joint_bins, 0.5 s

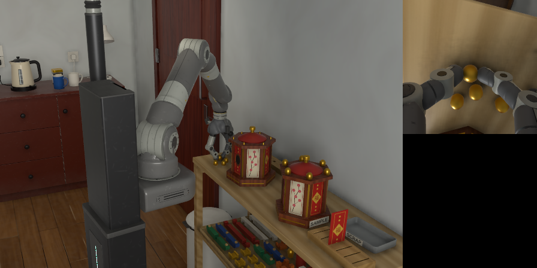R joints -37 49 1 83 -16 57 21, 562 391 27, 0 0 -100, 100 5 0, 16, tips 0 -20 176, 30 94 176, 0 19 178, -30 94 176. Torso joints 746. Base. Camera -559 -1283 826, 49 81 -33, 85 -52 0

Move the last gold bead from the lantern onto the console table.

128 128 128 128 128 127 128 3 128 125 129 128 137 124 128 132 130 128 137 124 128 128 128 128
